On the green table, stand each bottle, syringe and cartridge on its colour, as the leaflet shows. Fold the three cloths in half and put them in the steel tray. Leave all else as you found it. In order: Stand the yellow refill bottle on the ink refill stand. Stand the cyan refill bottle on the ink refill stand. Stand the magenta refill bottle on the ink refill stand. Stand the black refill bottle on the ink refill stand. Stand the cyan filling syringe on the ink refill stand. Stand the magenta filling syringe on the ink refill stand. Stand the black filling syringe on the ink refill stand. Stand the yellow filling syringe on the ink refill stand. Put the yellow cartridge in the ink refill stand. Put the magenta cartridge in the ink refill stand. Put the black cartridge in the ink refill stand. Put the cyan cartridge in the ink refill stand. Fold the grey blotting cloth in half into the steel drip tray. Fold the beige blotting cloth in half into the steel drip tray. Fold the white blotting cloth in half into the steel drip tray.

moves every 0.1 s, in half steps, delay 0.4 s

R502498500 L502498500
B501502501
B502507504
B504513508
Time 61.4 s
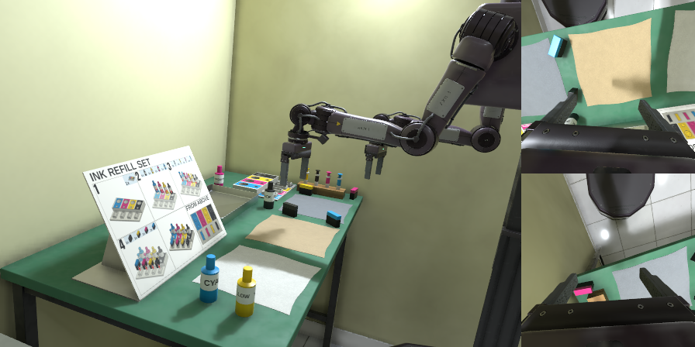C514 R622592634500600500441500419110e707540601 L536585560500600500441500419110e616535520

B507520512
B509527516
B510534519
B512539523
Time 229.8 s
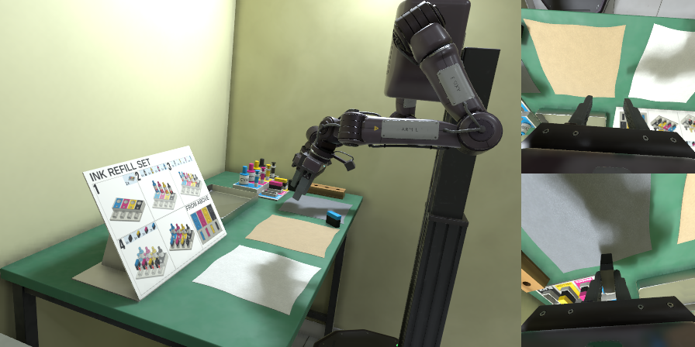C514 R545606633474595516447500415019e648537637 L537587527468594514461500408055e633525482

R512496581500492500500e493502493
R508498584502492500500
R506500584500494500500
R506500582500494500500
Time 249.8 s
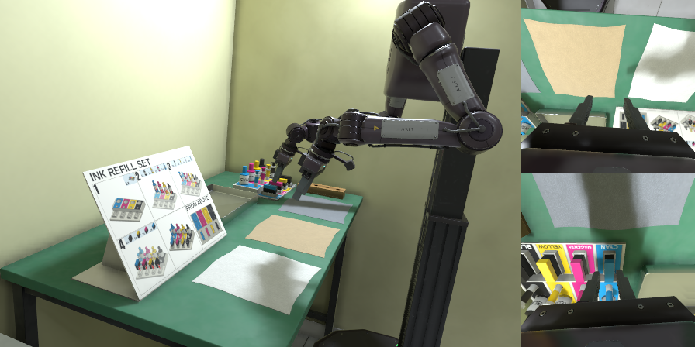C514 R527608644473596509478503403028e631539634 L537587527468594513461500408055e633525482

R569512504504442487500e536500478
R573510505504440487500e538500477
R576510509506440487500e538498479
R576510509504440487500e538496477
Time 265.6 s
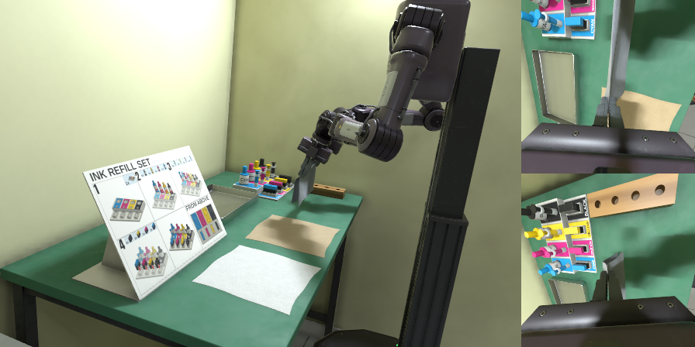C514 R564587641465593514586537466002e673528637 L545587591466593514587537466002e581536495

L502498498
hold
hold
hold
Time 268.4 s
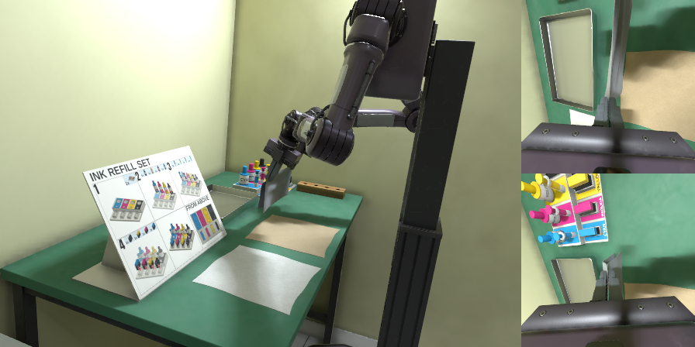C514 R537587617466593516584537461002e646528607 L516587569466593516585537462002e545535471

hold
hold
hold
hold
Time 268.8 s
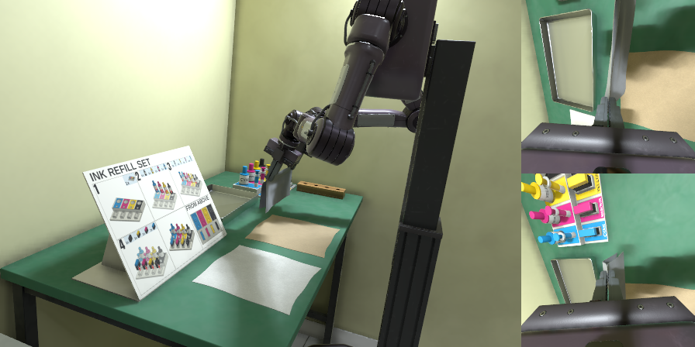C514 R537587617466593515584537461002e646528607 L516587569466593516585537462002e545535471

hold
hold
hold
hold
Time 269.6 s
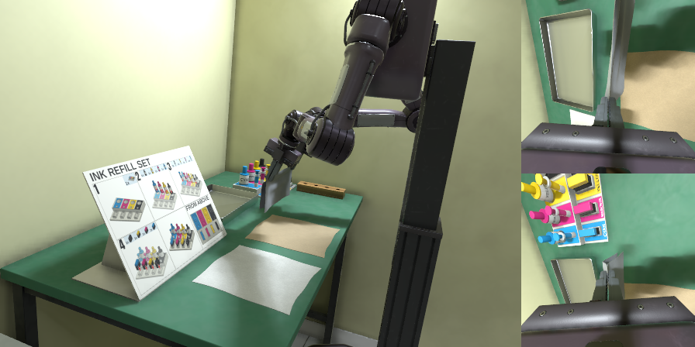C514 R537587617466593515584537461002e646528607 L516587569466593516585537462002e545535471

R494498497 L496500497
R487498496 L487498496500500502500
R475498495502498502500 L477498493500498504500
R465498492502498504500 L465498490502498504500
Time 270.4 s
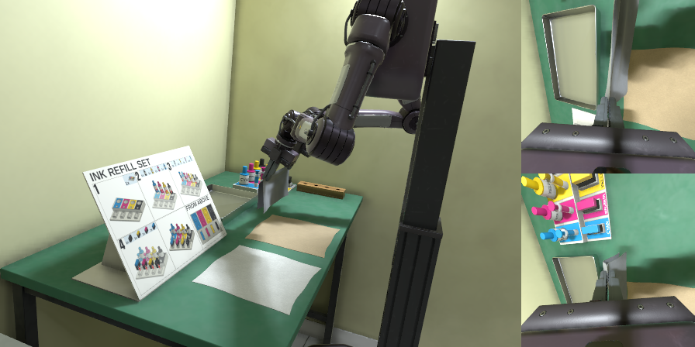C514 R532587616465592516584538462002e641530610 L510587568464592516584539463002e546536470

R434498490501496506500 L436498488503496508500
R435496492503498506500 L436498490501498508500
R437496500503498506500 L437498498501498506500
R438498506503498506500 L438498506503498506500
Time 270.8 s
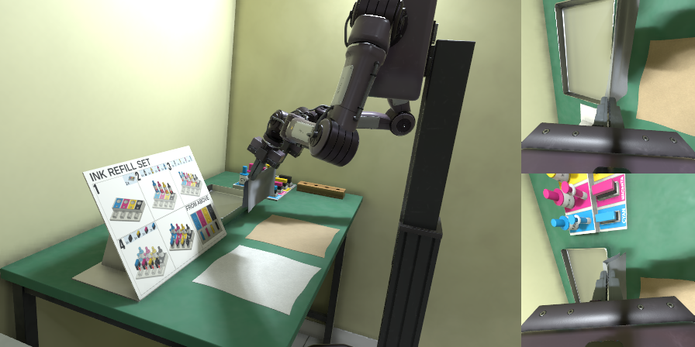C514 R518587614460590516583543465002e630534614 L497587565460590517583543466002e547536470

R439500512503498506500 L441498511e484502530
R440500517 L442498517500500504500
R440500519500500504500 L440498519502500504500
R440498521501500506500 L440500521502500504500
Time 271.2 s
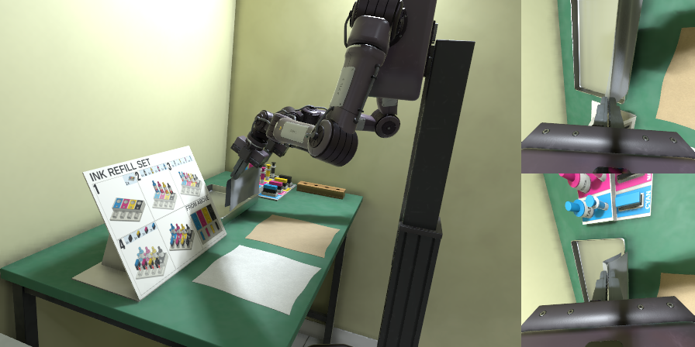C514 R503587614457588517582547468002e617536616 L483587565456588517582547468002e547537474

R440498523 L442500523500500504500
R440498523502500504500e441496493 L442498523500500504500
R442498521502500504500e443494495 L444498521502500504500
R444500521502500504500 L446500519502500504500
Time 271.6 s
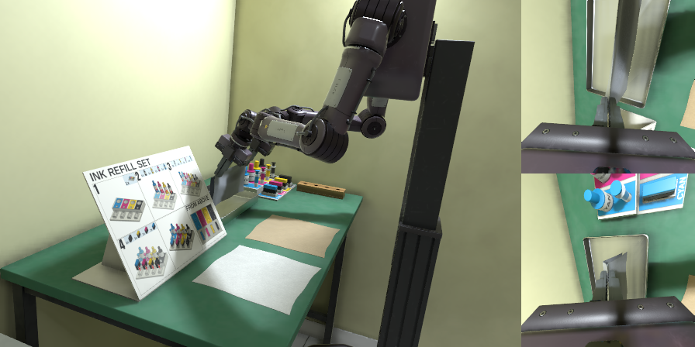C514 R489587618454587518581549468002e605537615 L469587569454587518581549468002e542537482

R450502518 L452504518502500504500
R458506517500500504500 L460506515
R467510512 L469510512500500502500
R477514509 L479514509500500502500
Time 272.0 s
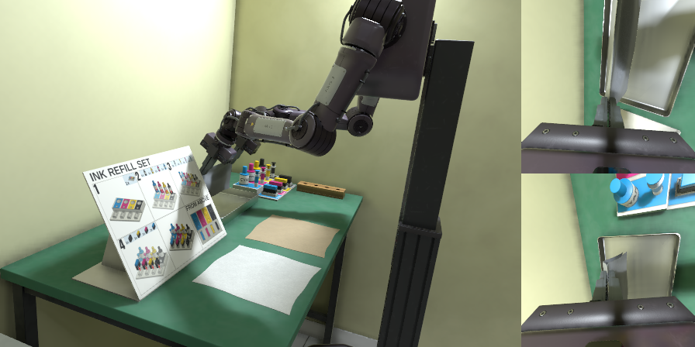C514 R476588624452586519580552469002e593536615 L456588575452586519580551469002e537534491

R485516506 L486516504
R490518503 L490516501
R492514503 L492514501e485490512
R496512500 L496512500
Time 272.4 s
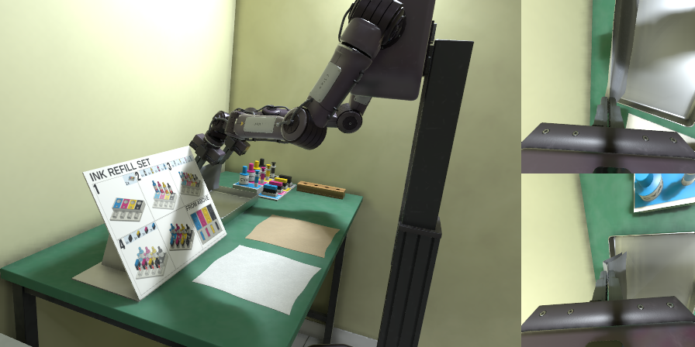C514 R467590627451585519579553469002e585534615 L448590578451585519579553469002e533532497

R498508500 L498508498
R500504500 L498504500
hold
hold
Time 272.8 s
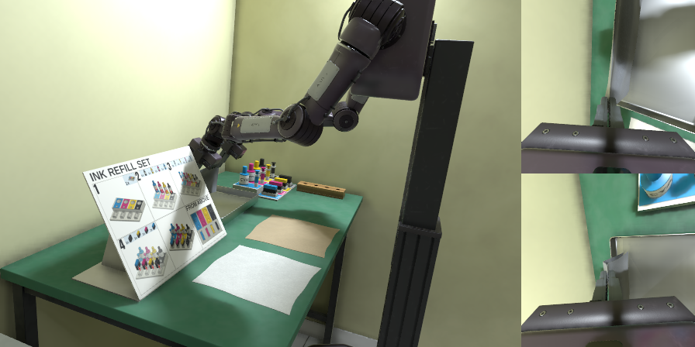C514 R465594628451585519579553469002e582533615 L446594578451585519579553469002e531531499

hold
hold
hold
hold
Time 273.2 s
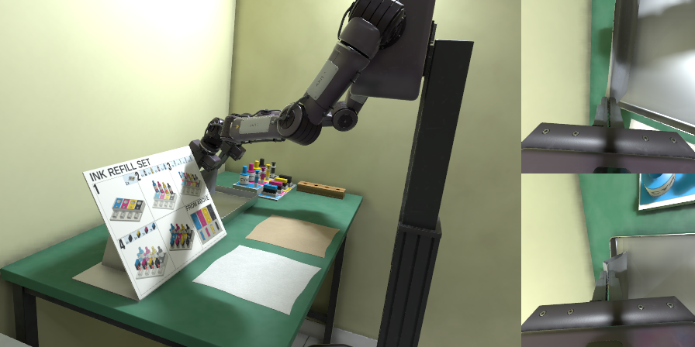C514 R465595628451585519579553469002e582533615 L446595579451585519579553469002e530530500

hold
hold
R502500500 L504500498
R504502498 L504504498
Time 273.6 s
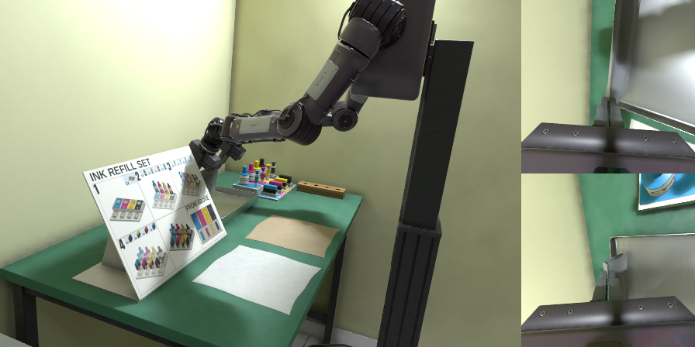C514 R465595628451585519579553469002e582533615 L446595579451585519579553469002e530530500

R504508498 L503508496
R506512497 L505510495
R509512495502500502500 L511514493
R513514494 L515514492500498502500
R517512492 L519512492
R521510489500500502500 L523512489500500502500
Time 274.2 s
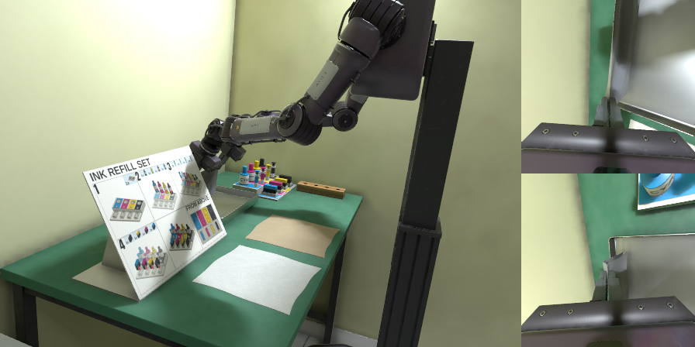C514 R465597628451585519579553469002e582533614 L446597578451585519579553469002e531531500

R525510489 L523510489
R525510491 L523510489502500502500
R523512491502500502500 L523512491502500504500
R523514491502500504500 L523514491
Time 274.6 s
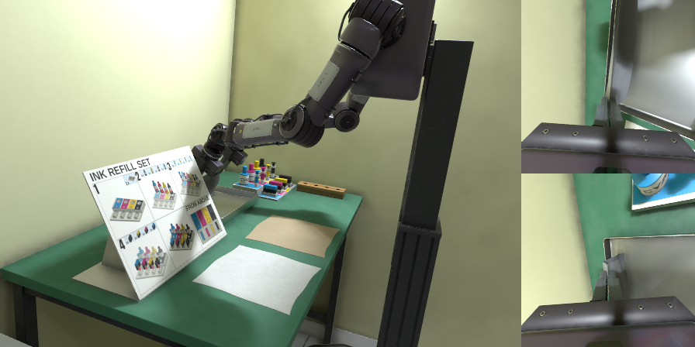C514 R468600626450584519579554470002e585534615 L449600577450585519579553470002e533532497

R523516491 L523516489500500504500
R521518491500500504500 L523518489
R523520491 L523520489500500504500
R523520491502500504500 L521518491502500504500e503502490
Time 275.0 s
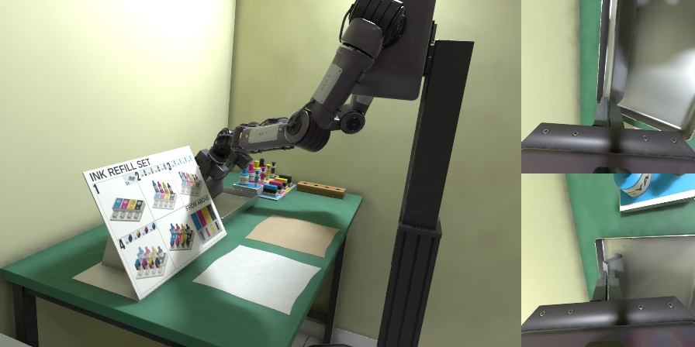C514 R473603624449584520578555470002e590535615 L454603575449584520578555470002e536534494

R521518491 L521520491
R521518489502500504500 L521520489500500502500
R519518492 L521520489500500504500
R521520493500500502500 L519518492
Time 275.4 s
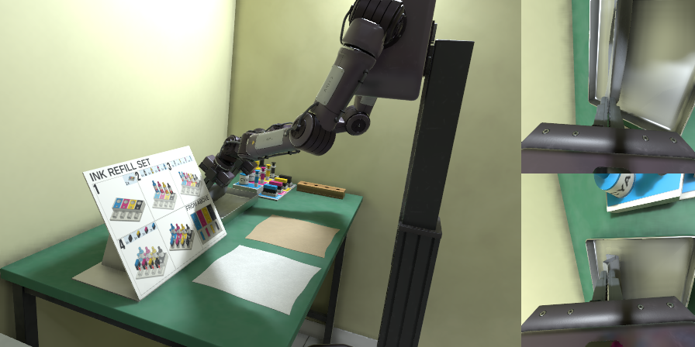C514 R478607623447582520577557470002e595536615 L459607573447582520577557470002e539535491

R519520494500500502500 L519520492502500502500
R517520494 L517520492
R517520494502500502500 L515520492500500504500
R517520494502500504500 L515518494
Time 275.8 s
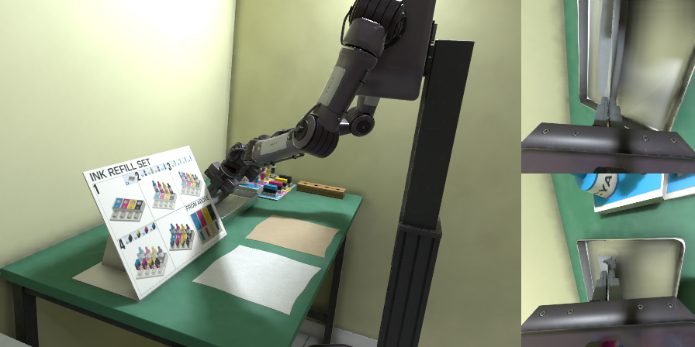C514 R483612621445581521575559471002e598536615 L464612571445581521575559471002e541536489

R517518492 L517518492
R515516494 L517518492500500502500
R515516494500500502500 L515518494
R513516494 L511514495
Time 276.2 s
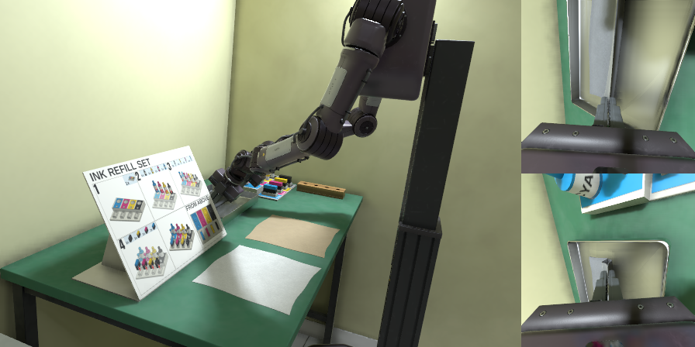C514 R486617620444580522575560471002e600537614 L466617570444580522574560471002e543537489

R510512497 L509510495500500502500
R506504497 L506506497
R504500498 L504502498
hold
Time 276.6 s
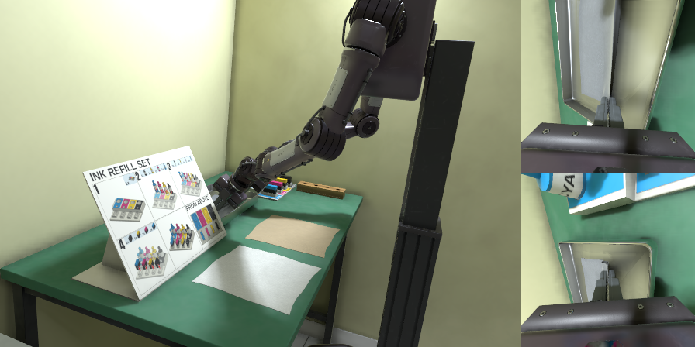C514 R489621618443579522574561472002e601537613 L470621569443579522574561471002e544537489

hold
hold
R502498498500500502516 L502498498502500500516
hold
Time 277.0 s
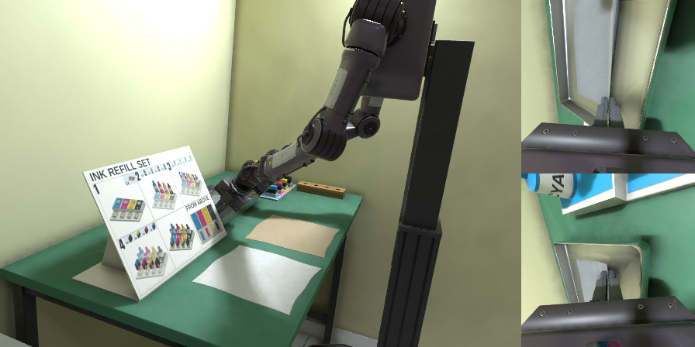C514 R490622618443579522574561472002e601537613 L471622569442579522573562471002e545537489

R502498500
hold
hold
hold
hold
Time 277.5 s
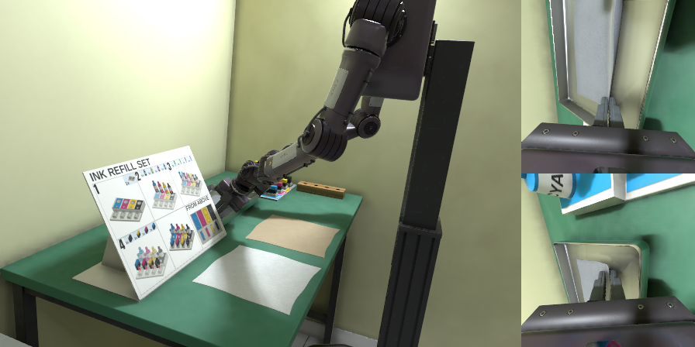C514 R490622618442579522573562472019e602537613 L471622568443579523573562472002e545537489

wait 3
R504496498 L502496500
R506494497 L506492497
R510488497 L509488495
R511484495 L511486495e497500488
R513482492 L514482496
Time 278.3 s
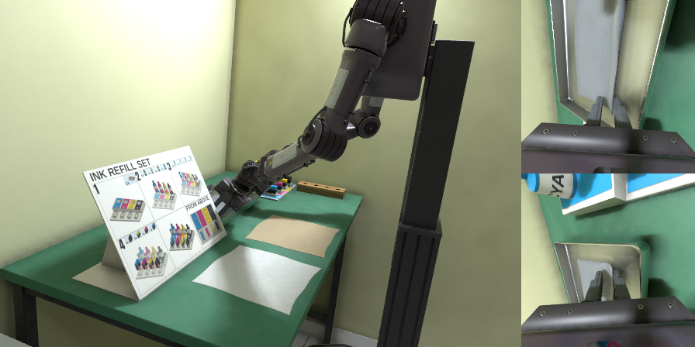C514 R490622618442579522573562472018e602537613 L471622569443579523573562472018e545537488

R515480494 L515480494
R515476494e520500500 L517476494
R519472492 L519472492
R521466489 L519466492
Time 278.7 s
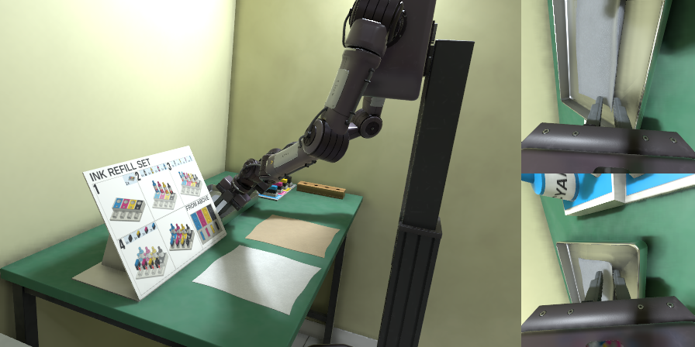C514 R492620617442579522573562472018e605537614 L472620568443579523573562472018e546538485

R523462491 L523462491
R521462491 L523462491
R519466494 L521466491
R515474494 L513474492e496496484
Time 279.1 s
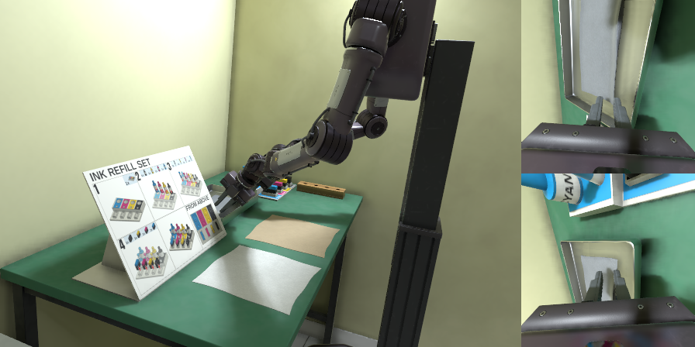C514 R495614616442579522573562471018e611537615 L476614566443579523573562472018e548538480

R509482495 L508482497
L504492498
R502498498
hold
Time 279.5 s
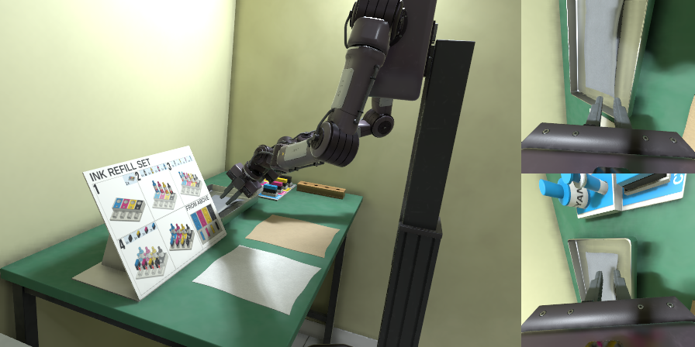C514 R500606614442579522573562472018e616536617 L481606565443579523573562472018e549537475

hold
R511500493500500496532 L509500493498500498532
R520500485497500492500 L518500486497500492500
R533502474495500489500 L533504474494500487500
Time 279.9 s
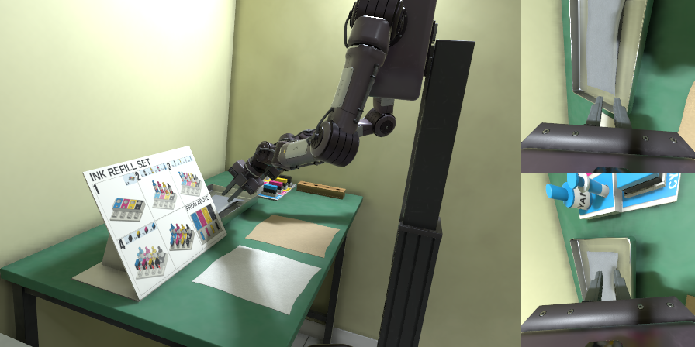C514 R500605614442579522573562472018e617535618 L481605565443579523573562472018e549537474

R546506464494500483500 L548506462492500483500
R559508454491500477500 L559508452491500477500
R568510447491500473500 L566510446491500473500e541498469
R572514445491500473500 L572514445489500473500
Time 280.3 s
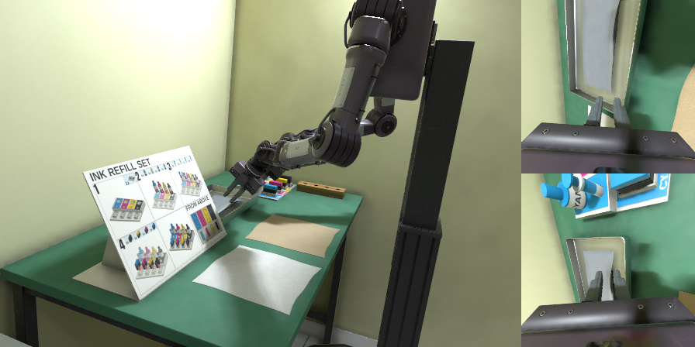C514 R504605611447582520577557470018e619535617 L485606562447582520577557470031e551537472

R572516445491500473500 L572516445489500475500
R570520447491500475500 L570520447489500475500
R570524447489500475500 L570524447489500475500
R570524449491500477500 L570524449491500477500
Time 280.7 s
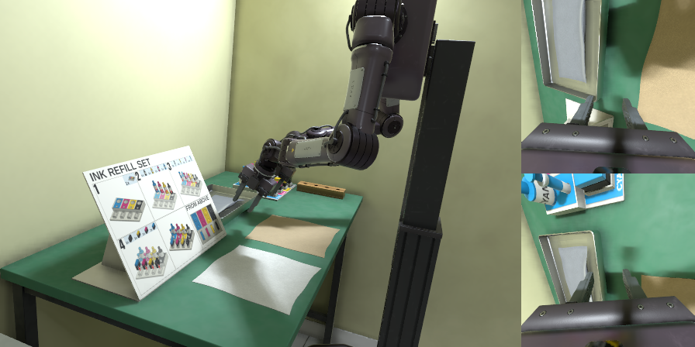C514 R520609598466593514587537467050e624536613 L501609549466593513587536466050e560536465

R570524449491502477500 L570526449491500479500
R567526452491500479500 L567526452491500479500
R561526454492500481500 L563526456491500479500e542492501
R552524463494500483500 L552524463494500483500
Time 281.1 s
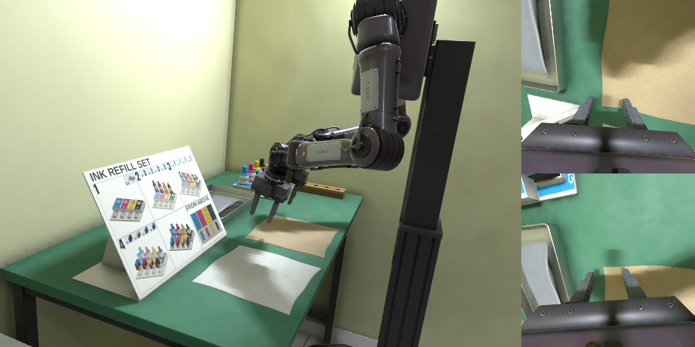C514 R534613588482598507591520465050e628536608 L515613539482598507591520464050e573535462

R539524473496500486500 L537522473495498489500
R522522485497500492500 L522522485497498492500
R511520493 L511520493
R506516497e499502488 L506518497
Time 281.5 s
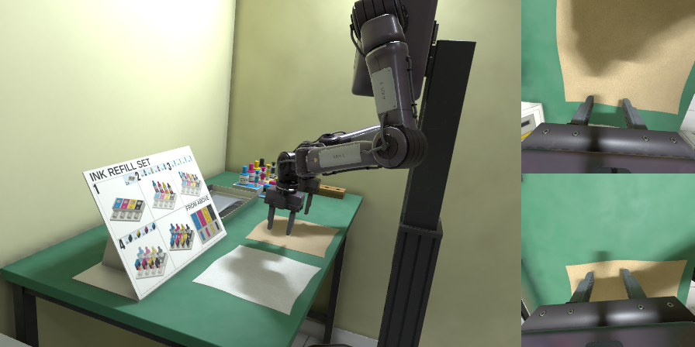C514 R547619578497600502593504464050e632536601 L528619529496600501593504463050e583533462

R502514500 L502514500
R502510498 L502508500
R502506500 L502504500
L502502500
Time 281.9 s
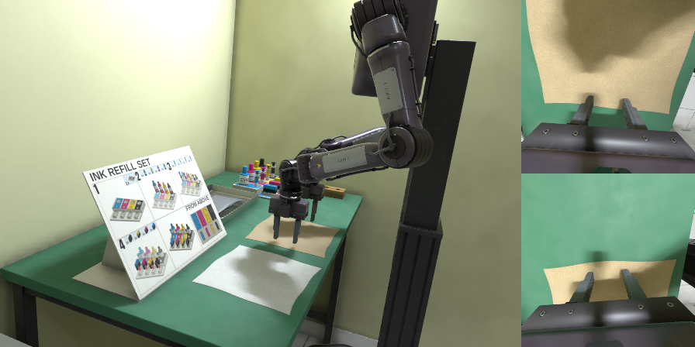C514 R550624576500600500593500464050e632536599 L531624527500600500593500464050e585534463

hold
hold
hold
hold
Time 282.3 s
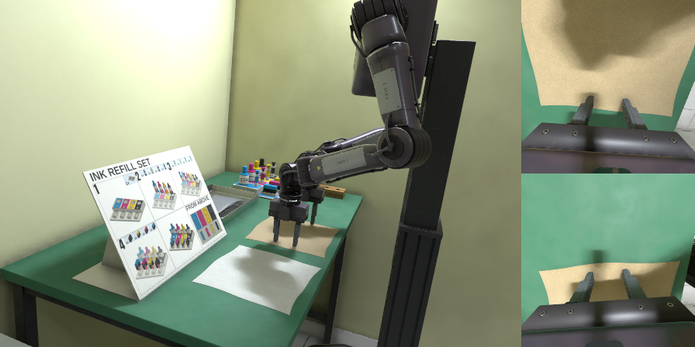C514 R550625576500600500593500464050e631536598 L531625527500600500593500464050e584534463

hold
R500500500
hold
L502500502
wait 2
R502502502 L500502498
R502504502 L500504498
R502504500 L500504500
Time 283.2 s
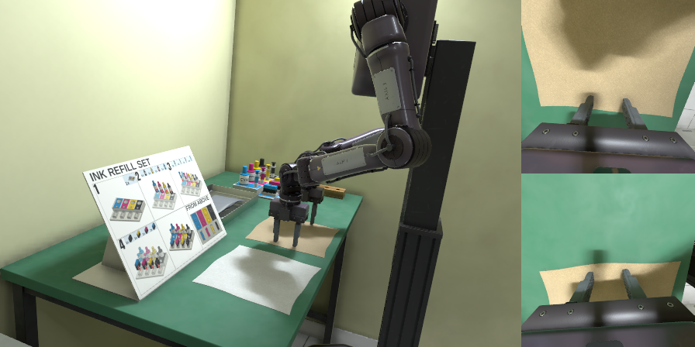C514 R550625576500600500593500464050e631536598 L531625527500600500593500464050e584534463

R502504500 L502504500
hold
R502504500 L502504500
hold
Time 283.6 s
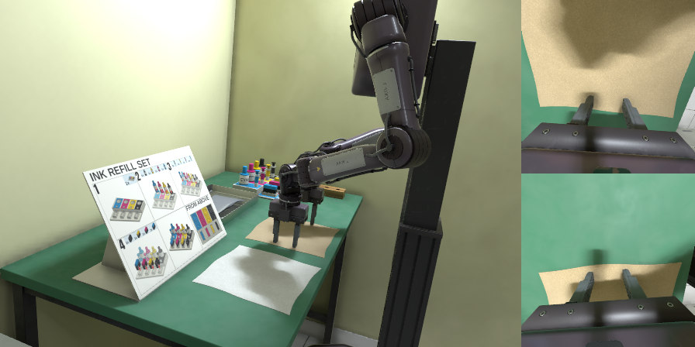C514 R550626577500600500593500464050e631536598 L531626527500600500593500464050e584534464

hold
R502504500500500500497 L502504500500502500497
hold
L502504500500500500500
hold
L502504500500500500497
R502504500500500500497
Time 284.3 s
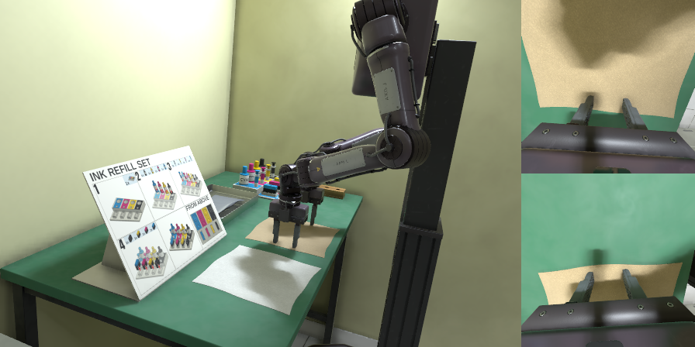C514 R550626577500600500593500464050e631536598 L531626527500600500593500463050e584534464

L502504500500500500497
R500504500500500500497
L502504498500500500497
R502504500500500500497
